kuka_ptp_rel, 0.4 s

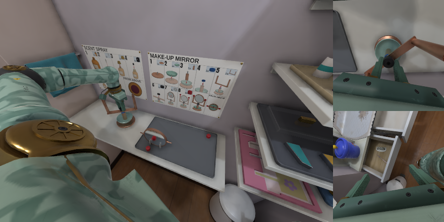R joints 109 22 -147 134 103 -88 86, 261 -271 953, -4 -54 -84, -75 57 -33, 110. L joints 50 97 -63 89 121 -87 -158, 316 619 1020, 0 0 -100, -7 100 0, 29. Torso joints 410. Base. Head 42 41. Camera 105 56 1456, 56 51 -65, 67 -74 0

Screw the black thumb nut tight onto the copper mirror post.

R: PTP_REL {A1 0.00, A2 0.06, A3 -0.05, A4 0.08, A5 -0.11, A6 0.01, A7 0.06}
L: PTP_REL {A1 -2.61, A2 0.32, A3 2.29, A4 0.30, A5 0.06, A6 0.47, A7 32.50}
L: GRIP(39.7)
